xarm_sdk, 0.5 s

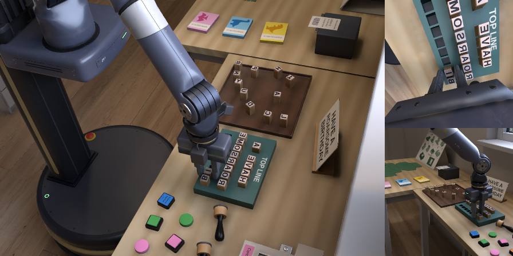R 559 -247 39, 1 1 -100, 100 0 1, 28. Base. Camera 850 -839 869, -33 62 -72, 92 37 -10
arm.set_servo_cartesian([559.2, -246.7, 39.5, 179.7, -0.4, 89.9])
arm.set_gripper_position(215)
base.move(0.0, 0.0, 0.0)

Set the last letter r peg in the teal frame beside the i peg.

arm.set_servo_cartesian([558.3, -241.5, 67.4, 179.6, -0.3, 89.9])
arm.set_gripper_position(219)
base.move(-0.1, 0.0, 0.0)
